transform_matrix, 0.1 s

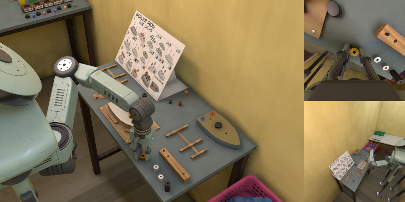R 536 -45 23, 0 0 -100, 52 -86 0, 25. Base. Camera 122 -726 1023, 41 62 -67, 83 -55 0
matrix: 0.857 0.516 -0.001 0.536 0.516 -0.857 0.003 -0.045 0.001 -0.003 -1.000 0.023; gripper: 0.025
base: 0.000 0.000 0.000

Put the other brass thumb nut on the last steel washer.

matrix: 0.820 0.572 -0.001 0.535 0.572 -0.820 0.003 -0.038 0.001 -0.003 -1.000 0.041; gripper: 0.022
